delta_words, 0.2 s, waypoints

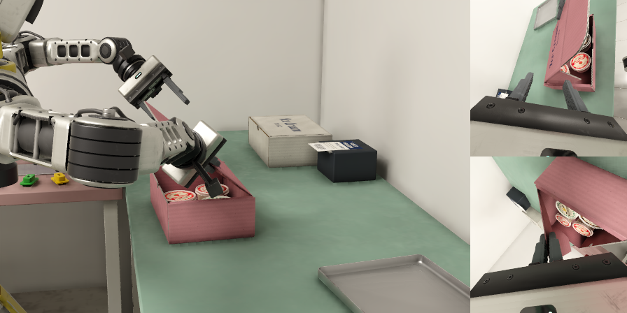R -44 377 1339, 28 43 86, -63 76 -17, 6. L -135 322 1573, 65 55 -52, -71 69 -16, 60. Base. Camera 519, 0 26 97, 100 0 0

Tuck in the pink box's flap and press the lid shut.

R down 1 tipaway 1 tipleft 1 close 5 L left 7 up 41 near 17 tipaway 4 ccw 4 tipleft 6 open 9
